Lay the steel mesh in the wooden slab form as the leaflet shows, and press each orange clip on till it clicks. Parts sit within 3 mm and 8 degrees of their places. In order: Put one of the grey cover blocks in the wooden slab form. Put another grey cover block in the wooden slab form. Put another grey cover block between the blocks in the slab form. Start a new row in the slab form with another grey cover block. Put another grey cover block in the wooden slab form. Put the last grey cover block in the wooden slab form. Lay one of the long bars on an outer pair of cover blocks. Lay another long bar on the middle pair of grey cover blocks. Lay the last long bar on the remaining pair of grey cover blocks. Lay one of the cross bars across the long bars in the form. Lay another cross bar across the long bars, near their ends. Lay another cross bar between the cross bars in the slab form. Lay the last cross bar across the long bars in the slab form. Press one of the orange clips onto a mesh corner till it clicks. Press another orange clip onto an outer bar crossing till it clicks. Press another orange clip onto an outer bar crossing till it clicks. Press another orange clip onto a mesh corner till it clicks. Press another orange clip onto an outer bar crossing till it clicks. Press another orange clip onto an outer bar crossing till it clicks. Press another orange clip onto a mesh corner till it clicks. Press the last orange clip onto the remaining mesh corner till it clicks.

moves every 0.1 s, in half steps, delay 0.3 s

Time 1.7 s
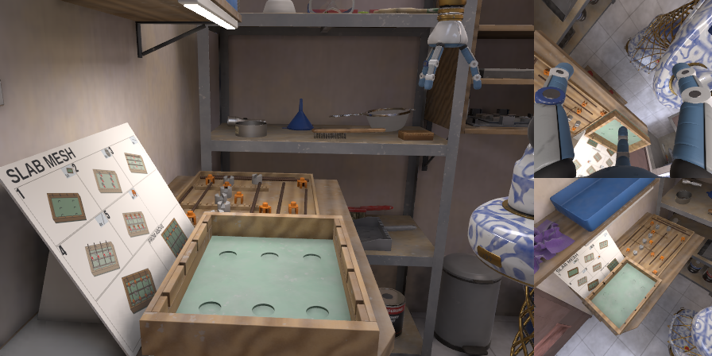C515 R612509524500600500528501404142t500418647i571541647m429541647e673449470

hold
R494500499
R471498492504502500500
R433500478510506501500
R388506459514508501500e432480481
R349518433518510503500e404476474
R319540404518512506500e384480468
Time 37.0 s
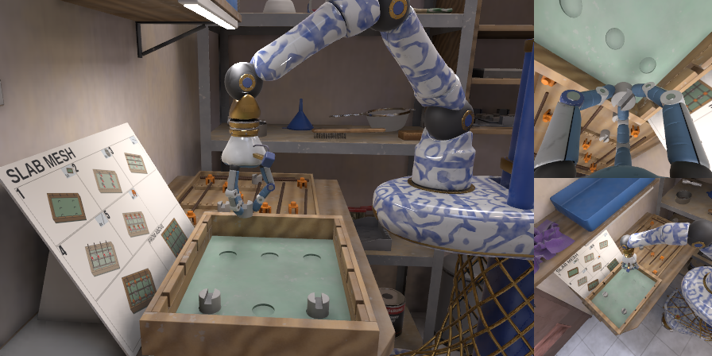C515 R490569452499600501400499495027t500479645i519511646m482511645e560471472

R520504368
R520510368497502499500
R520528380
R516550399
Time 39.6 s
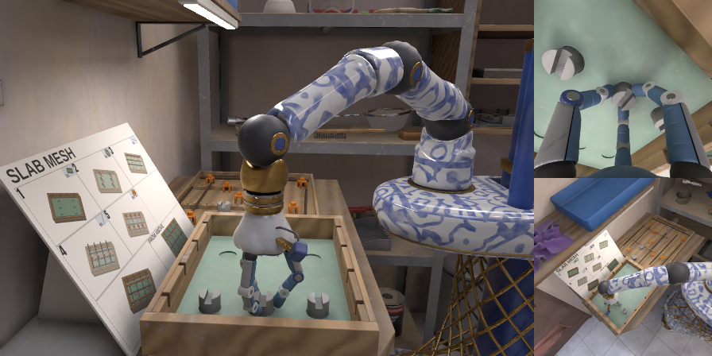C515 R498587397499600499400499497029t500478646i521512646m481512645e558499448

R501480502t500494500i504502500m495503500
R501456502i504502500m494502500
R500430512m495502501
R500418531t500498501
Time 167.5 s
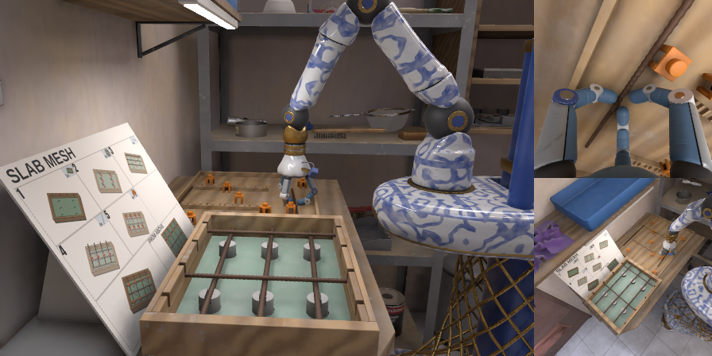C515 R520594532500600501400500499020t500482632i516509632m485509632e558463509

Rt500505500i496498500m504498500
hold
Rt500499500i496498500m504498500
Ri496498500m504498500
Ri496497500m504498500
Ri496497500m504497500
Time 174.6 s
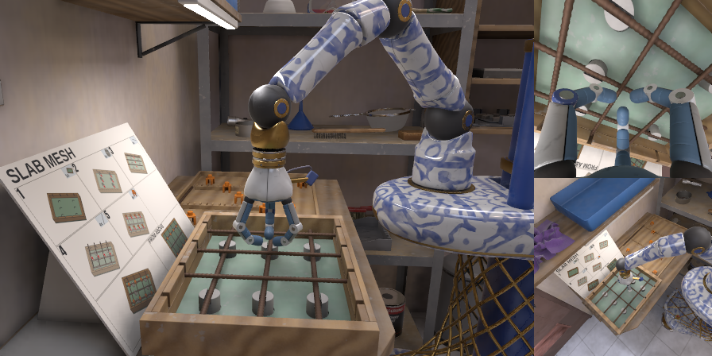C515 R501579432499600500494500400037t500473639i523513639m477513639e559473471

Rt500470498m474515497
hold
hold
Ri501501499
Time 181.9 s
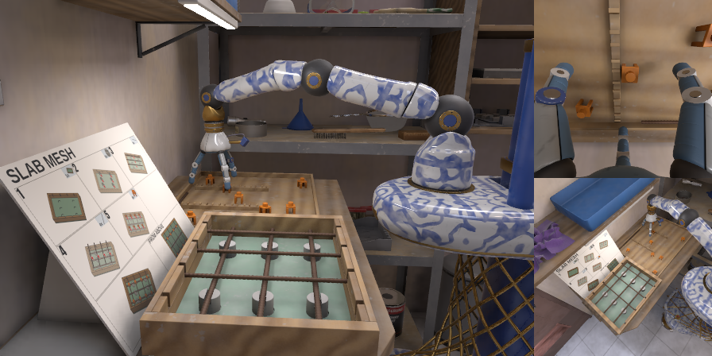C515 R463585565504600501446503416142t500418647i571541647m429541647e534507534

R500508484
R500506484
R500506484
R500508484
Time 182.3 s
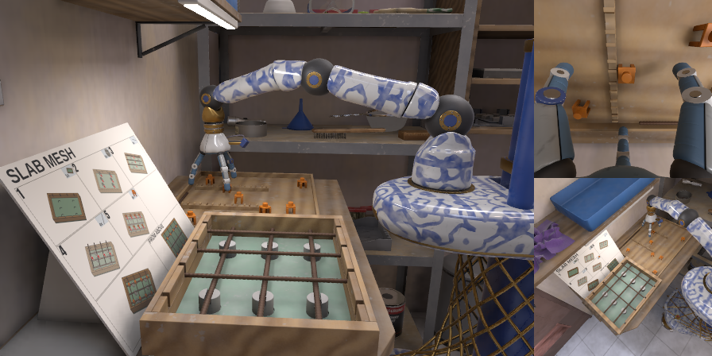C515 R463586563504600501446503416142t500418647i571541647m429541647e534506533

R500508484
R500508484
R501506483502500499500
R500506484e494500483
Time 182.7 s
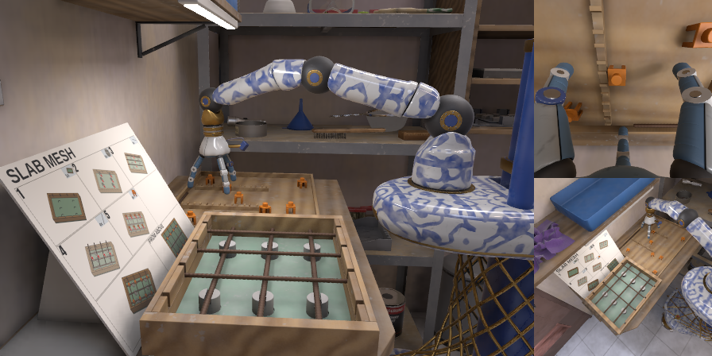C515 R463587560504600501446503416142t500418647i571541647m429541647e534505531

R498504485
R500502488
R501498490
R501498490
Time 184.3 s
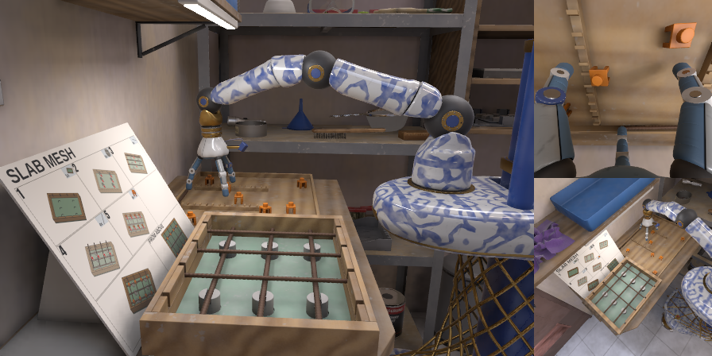C515 R463585554505600502445504416142t500418647i571541647m429539647e534501526

R503484498499498498500m499499500
R506484499m498497501
R513484499500500496500
R520484497500500493500
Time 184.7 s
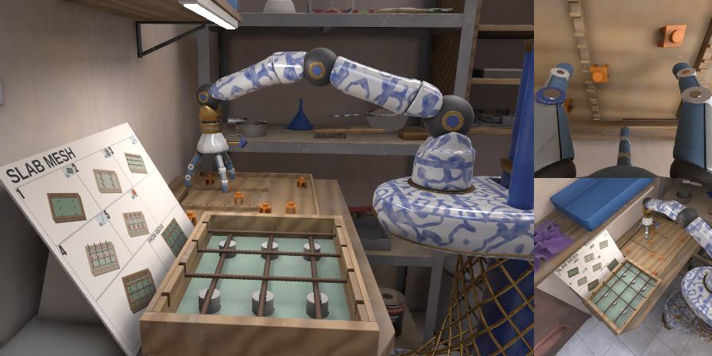C515 R463582553505600502446504416142t500418647i571541647m430544646e534500525

R523486495499500491500
R526490493499500491500
R527492495499500491500m500499500
R527492495499500491500
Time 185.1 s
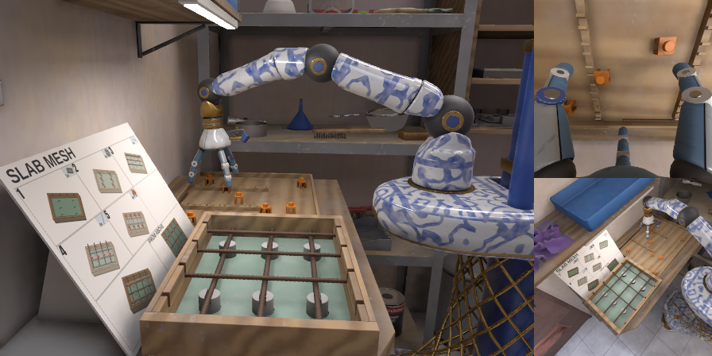C515 R467579552509600502446506416142t500418647i571541647m429542647e535497525

R529496494499500494500
R530498491
R530498491
R528500492
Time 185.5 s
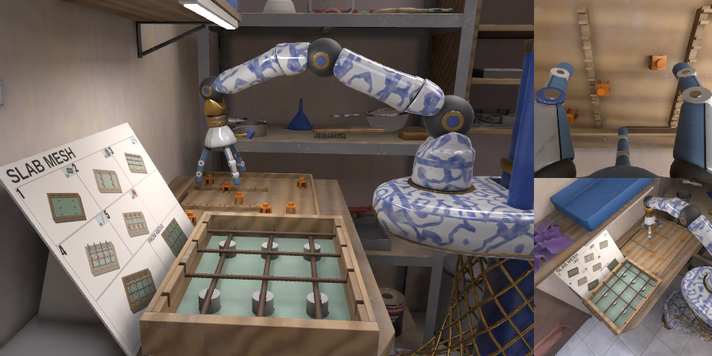C515 R473578551514599501446508416142t500418647i571541647m429541647e537493524

R525502494
R522504494
R516506495
R511510495
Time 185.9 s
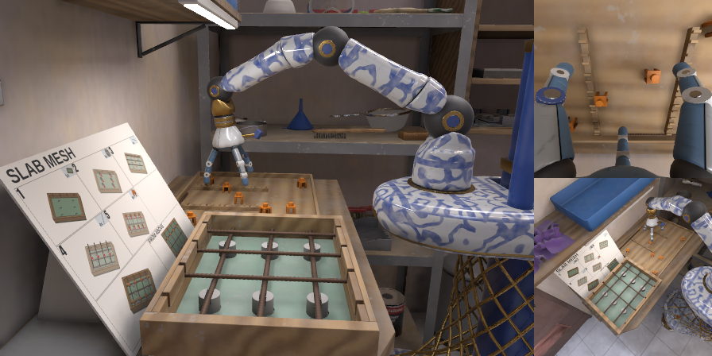C515 R478578550514599501446508416142t500418647i571541647m429541647e540486522

R505510497
R502512499
R500510500
R499506503
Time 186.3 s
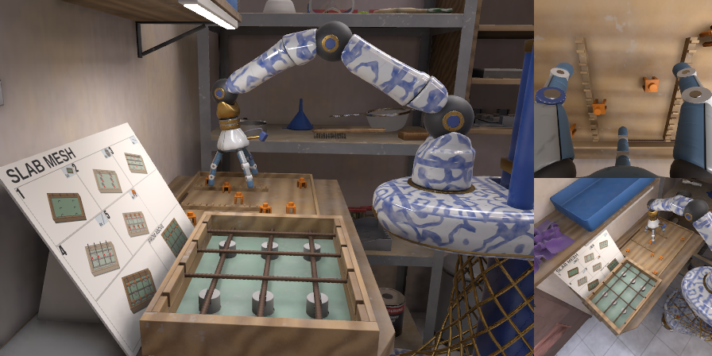C515 R481580549514599501446508416142t500418647i571541647m429541647e541484522

R500502504
R501500509
R502498511
R501494513
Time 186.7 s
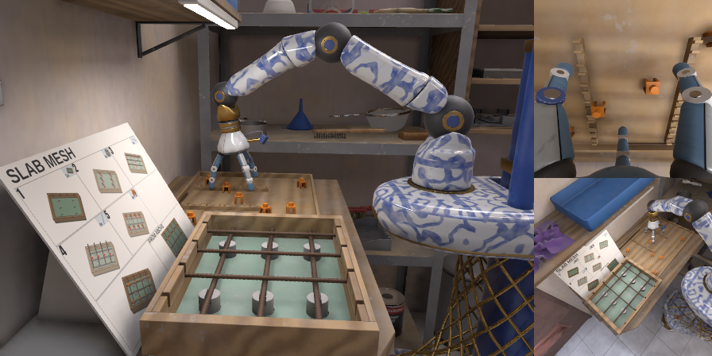C515 R481582549514599501446508416142t500418647i571541647m429541647e541485522

R501486513
R502482511
R500486504
hold
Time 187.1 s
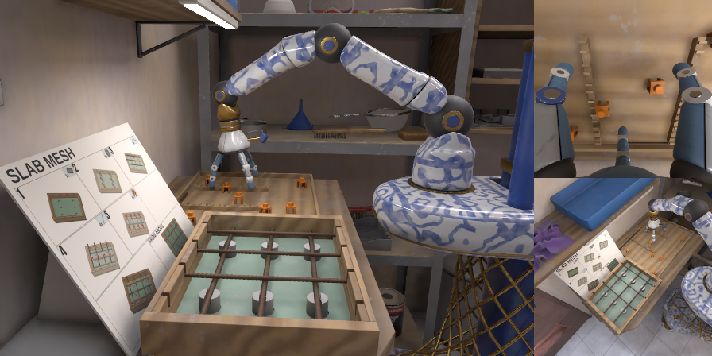C515 R481580551514599501446508416142t500418647i571541647m429541647e541485523

hold
R500500500
R498500501
R486500511501500502500
R470500523500500504500
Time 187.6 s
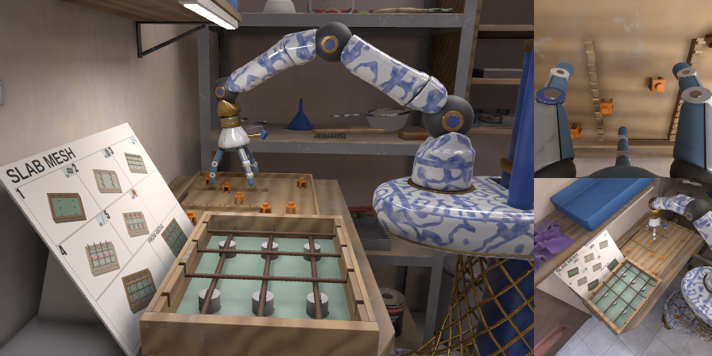C515 R481579552514599501446508416142t500418647i571541647m429541647e541485523

R450504540501500509500
R439508549500498512500
R439514547501498513500
R450518540500500512500
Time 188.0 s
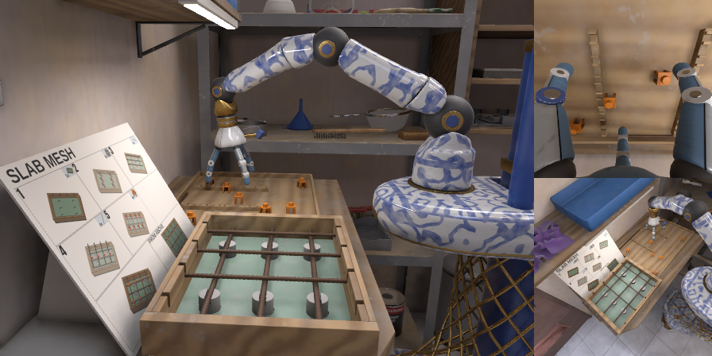C515 R473579558511599501446507416142t500418647i571541647m429541647e539490526

R465522526
R480524517
R490516506
R497506502501500502500
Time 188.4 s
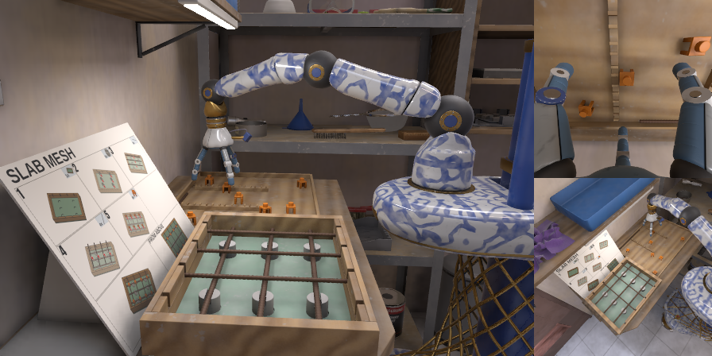C515 R465582565506600501446504416142t500418647i571541647m429541647e535505533

hold
hold
R500508500
R500516500
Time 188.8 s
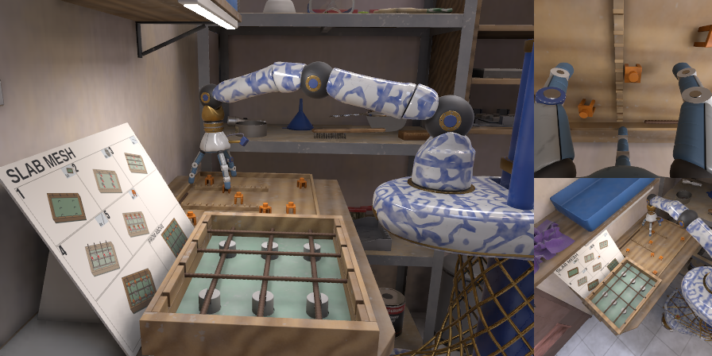C515 R463585565505600501446504416142t500418647i571541647m429541647e534508534

R498522501
R500520500
R500512493
R500504484
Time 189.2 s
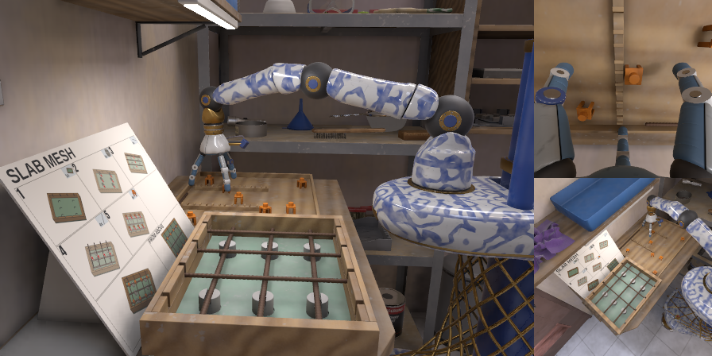C515 R463587565505600501447504416142t500418647i571541647m429541647e534509534

R497500480
R499498479
R500498481
R500500481
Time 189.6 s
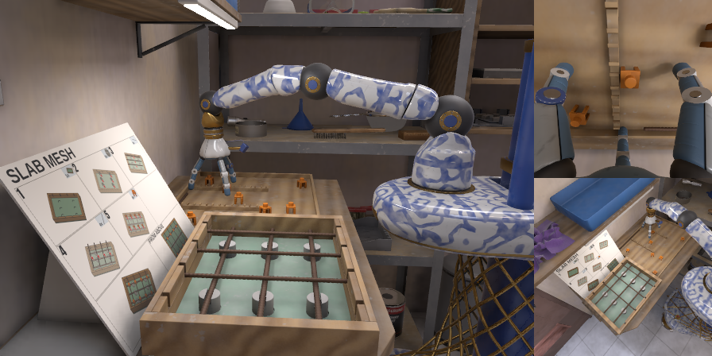C515 R463589563505600502447504416142t500418647i571541647m429541647e534508532

R497500480
R499498479
R499498479
R501500483
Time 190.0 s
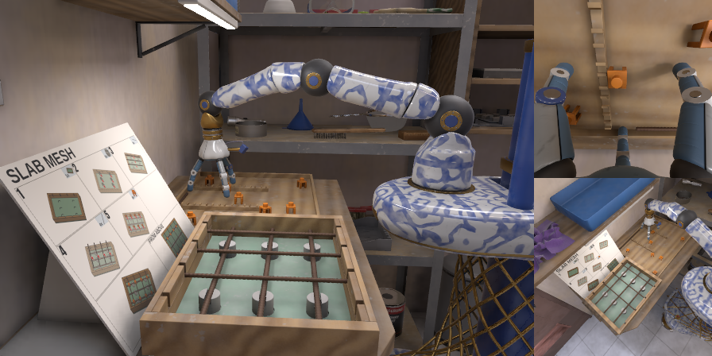C515 R463589559505600502446504416142t500418647i571541647m429541647e533506530

R499500494
R499500503
R501500506
hold
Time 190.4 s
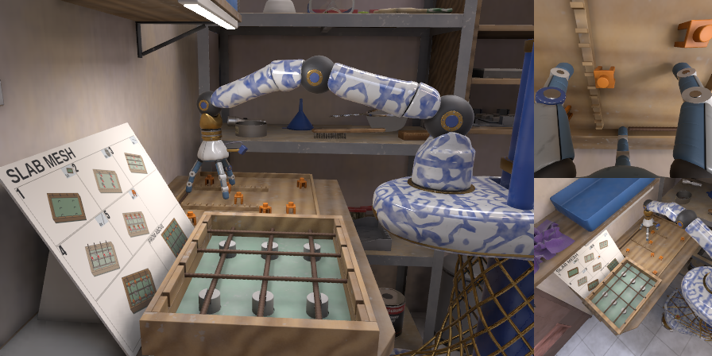C515 R463589556505600502446504416142t500418647i571541647m429541647e533505528

hold
hold
R500488504
R501478509
R501476521
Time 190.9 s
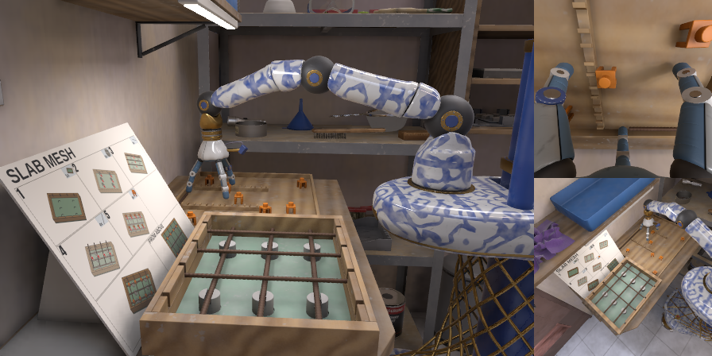C515 R463589556505600501447504416142t500418647i571541647m429541647e533505529

R502482529
R501490537
R502496538
R502500527
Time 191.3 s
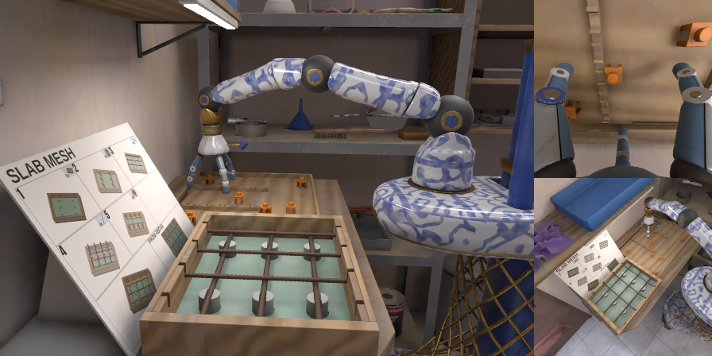C515 R463585560504600501446504416142t500418647i571541647m429541647e534505531

hold
hold
R500508500
R500518500
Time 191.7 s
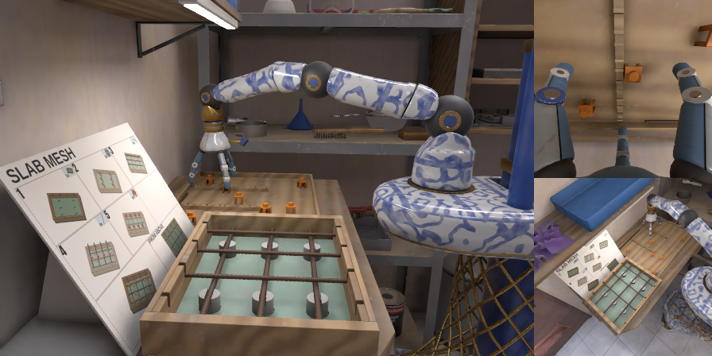C515 R463584565505600501447504416142t500418647i571541647m429541647e534508534

R500522500
R502520499
R500512493
R500504484
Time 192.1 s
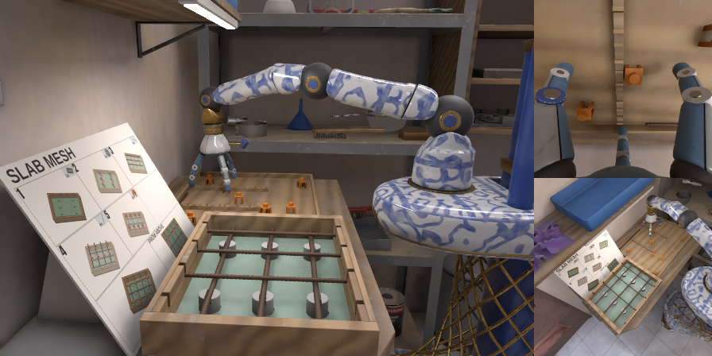C515 R463587565505600501447504416142t500418647i571541647m429541647e534509534

R499500479m501500500
R499498479
R497500480
R497500480
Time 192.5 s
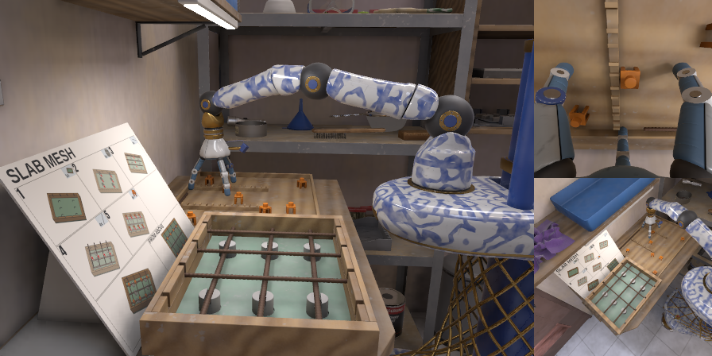C515 R463589563505600502446504416142t500418647i571541647m429541647e534508532

R500500481
R500498481
R499498479
R498500482
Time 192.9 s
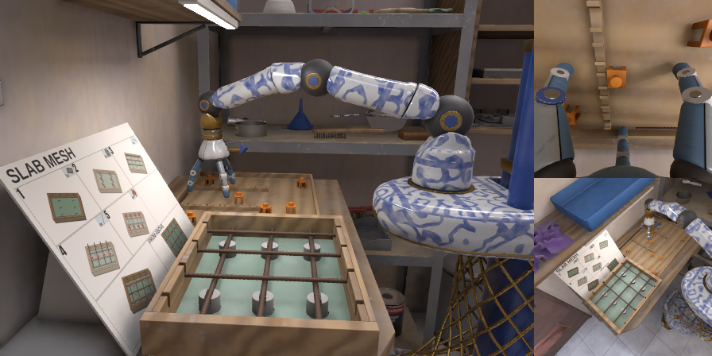C515 R463589559505600502447504416142t500418647i571541647m429541647e534506530

R500500493
R502500503
R501498506
hold
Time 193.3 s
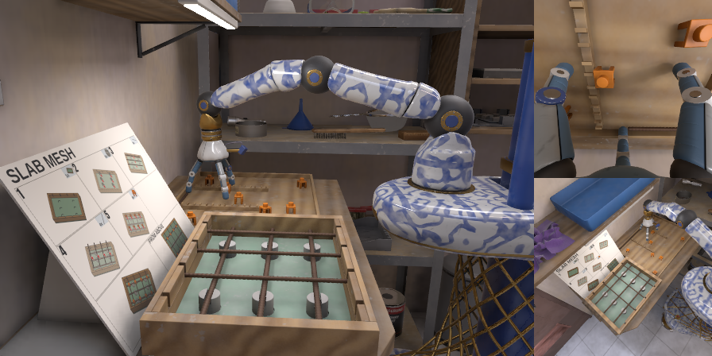C515 R463589556505600502446504416142t500418647i571541647m429541647e533504528

hold
R500500500
hold
R500490504
R501478509
R501476521
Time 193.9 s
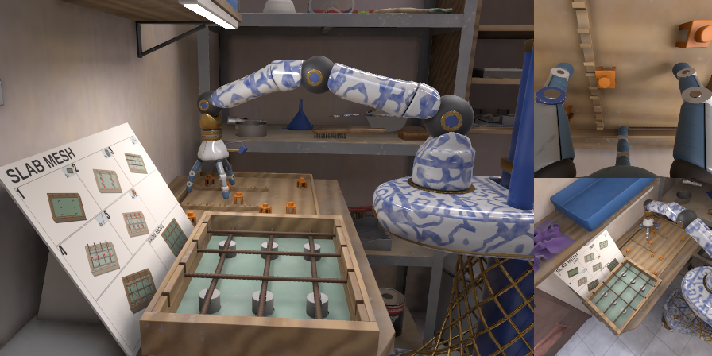C515 R463589556505600501447504416142t500418647i571541647m429541647e534505529

R502482529
R502490538
R502496538
R501500525
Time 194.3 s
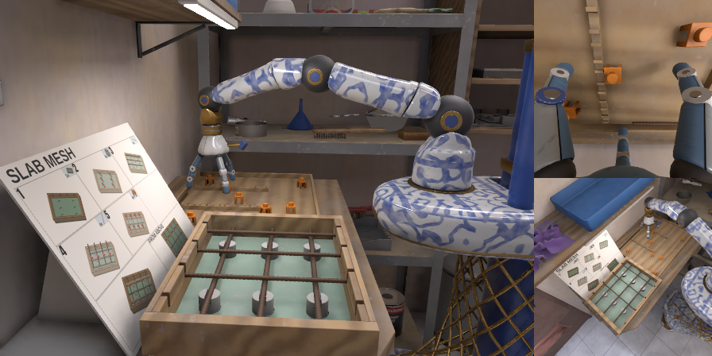C515 R463585560505600502446504416142t500418647i571541647m429541647e534505531

R501500509
hold
hold
R500508500
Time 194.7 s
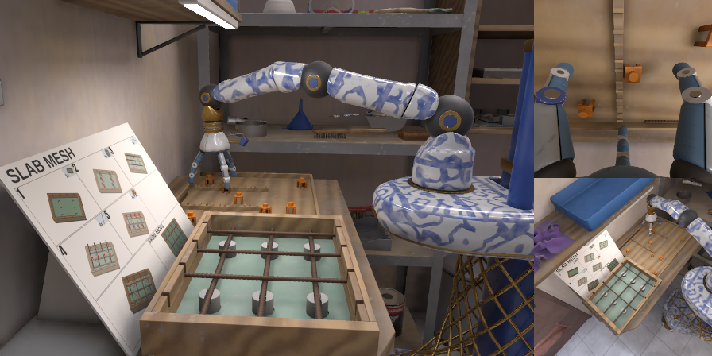C515 R463585565505600501447504416142t500418647i571541647m429541647e534508534

R500516500
R498522501
R500520500
R500512493
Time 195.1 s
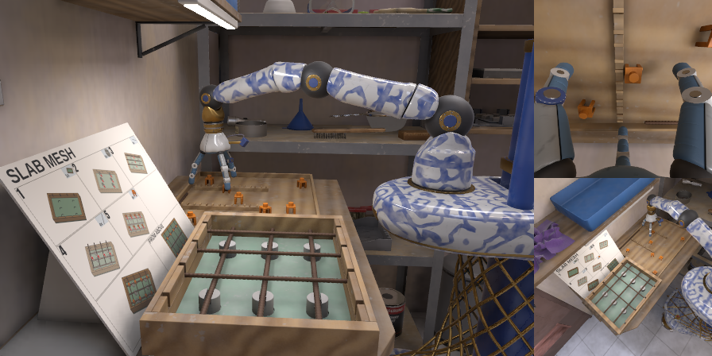C515 R463587565505600502447504416142t500418647i571541647m429541647e534508534

R500504484
R499500479
R499498479
R499498479
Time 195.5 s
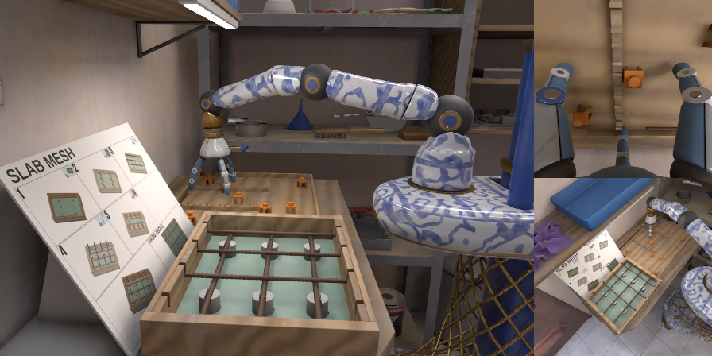C515 R463589564505600501446504416142t500418647i571541647m429541647e534509533

R498500482
R498500482e497492483
R499498479
R499498479
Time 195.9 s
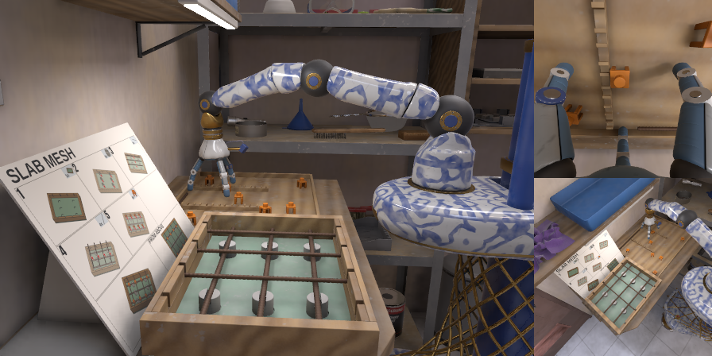C515 R463589560505600502447504416142t500418647i571541647m429541647e534507531

R500500484
R500500493
R501500502
R501500506
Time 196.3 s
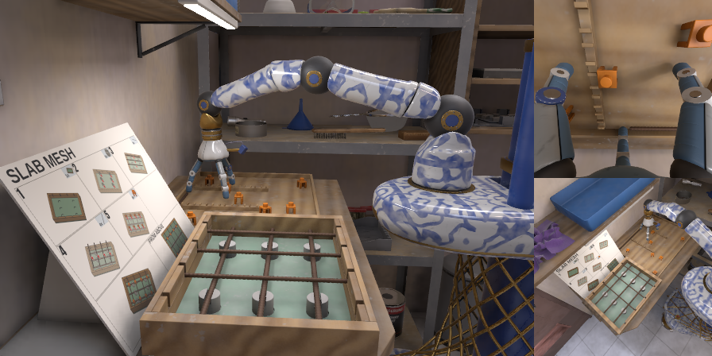C515 R463589556505600502446504416142t500418647i571541647m429541647e533505528

hold
hold
hold
R501498494
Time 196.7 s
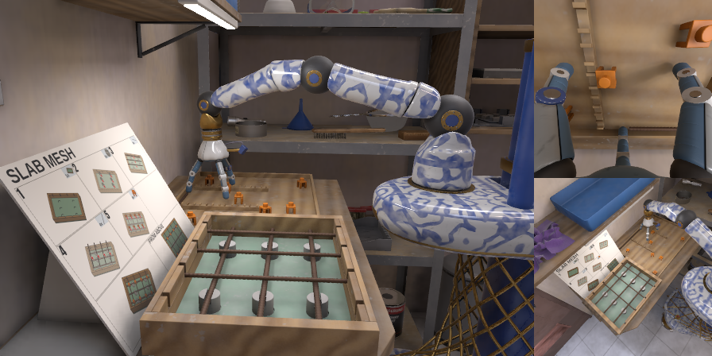C515 R463589556505600501446504416142t500418647i571541647m429541647e533505528

R504496491
R503496489
R500496493
R500500493
R500500493
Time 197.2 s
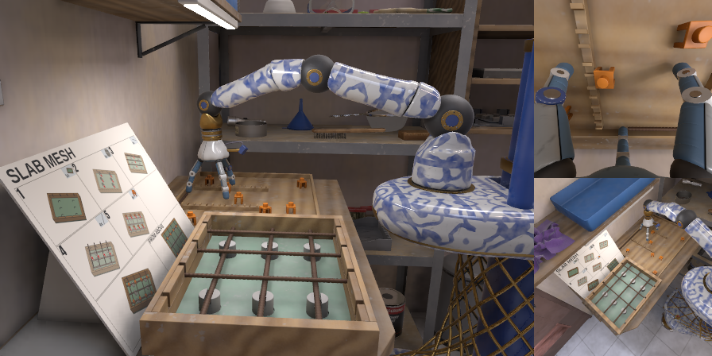C515 R463589555505600502447504416142t500418647i571541647m429541647e533503527

R499500491
R499500491
R500498493
R501496497m502502500
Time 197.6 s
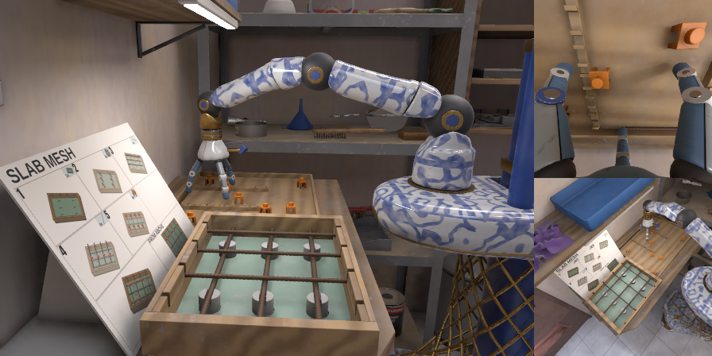C515 R463588554504600502446504416142t500418647i571541647m428540647e533502526

R499494498
R500490500
R502488499
R502486499m499500500
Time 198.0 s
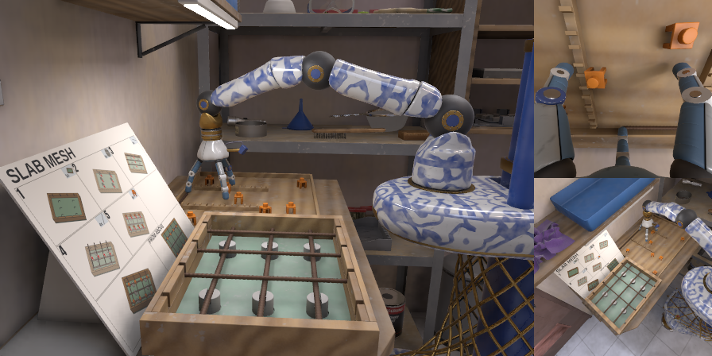C515 R463588553504600501446504416142t500418647i571541647m430541647e534502526

R499486498
R499486498
R501486497m500499500
R501484497
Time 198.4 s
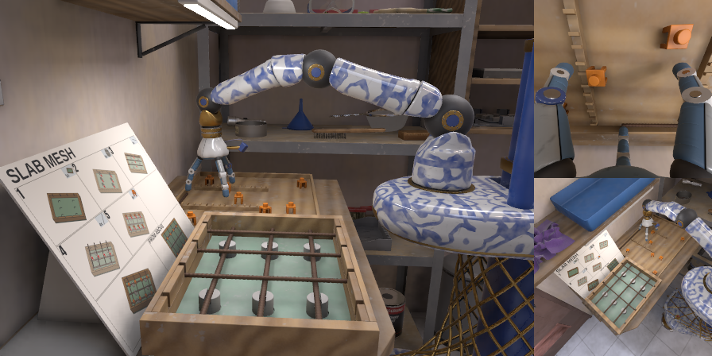C515 R463586552505600501446504416142t500418647i571541647m429542646e534501526

R503484498
R508484498499500498500
R512484497500500496500
R518484496499500494500
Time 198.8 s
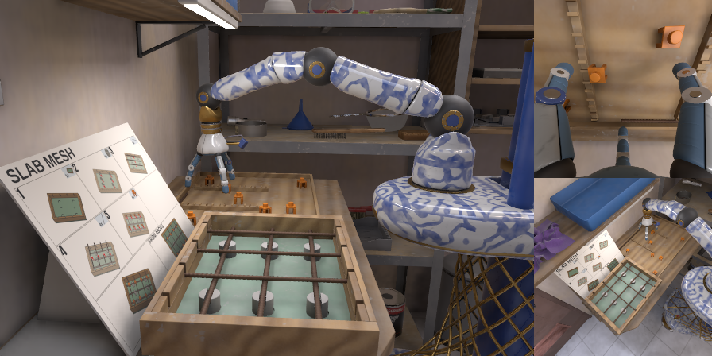C515 R463582552504600501446504416142t500418647i571541647m429541647e535499525

R523488495499500491500
R526490496499500491500
R526492496499500491500
R527492495499500491500
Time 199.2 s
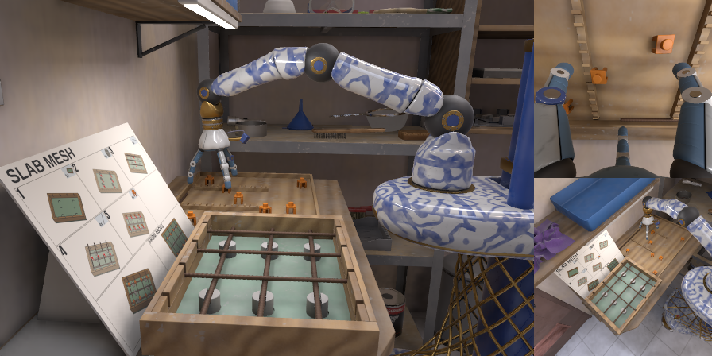C515 R466580551507600501446505416142t500418647i571541647m429541647e536496525

R529496494
R529498494
R529500494
R528500492
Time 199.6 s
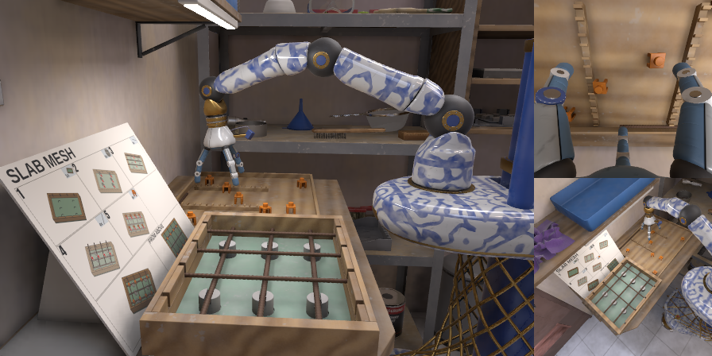C515 R472578550513599501447508416142t500418647i571541647m429541646e537492524

R525500492
R522504494
R516508495
R510510496
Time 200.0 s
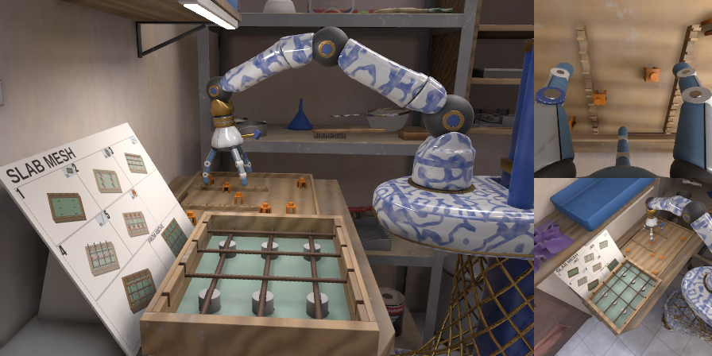C515 R478578549513599500447508416142t500418647i571541647m429541646e540485522

R505510497
R502512499
R500510500
R501506502
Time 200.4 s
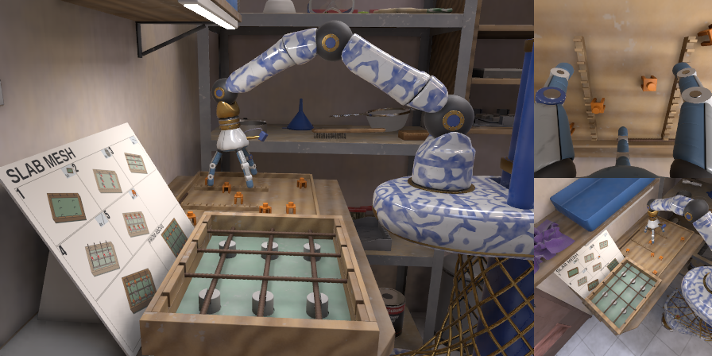C515 R481580548514599500447508416142t500418647i571541647m429541646e541484522

R500502504
R501500509
R500496512
R501494513
